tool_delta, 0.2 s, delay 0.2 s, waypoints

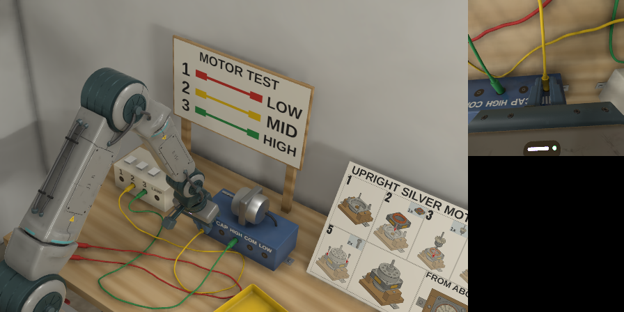R -22 1074 1126, 20 94 28, -82 0 57, 12. Base. Camera 1901, 3 60 80, 100 -5 0

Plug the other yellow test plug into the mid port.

R501500499500501501513 B500500500
